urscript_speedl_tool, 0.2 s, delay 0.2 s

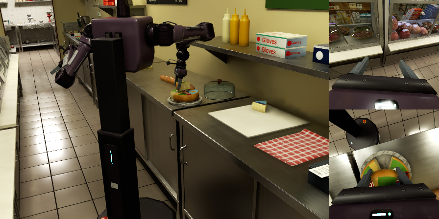R 58 576 2131, -21 98 -5, -22 0 98, 68. L -742 436 2133, -82 57 -5, -6 0 100, 89. Base. Camera 688, -2 33 94, 100 5 0

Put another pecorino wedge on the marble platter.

speedl(in_tool([0.110, -0.003, 0.020, -0.01, 0.05, -0.01]), a=5) # right
rq_move(116) # right
speedl(in_tool([0.000, 0.000, 0.000, 0.00, 0.00, 0.00]), a=5) # left
rq_move(48) # left
set_base([0.000, 0.000, 0.00])
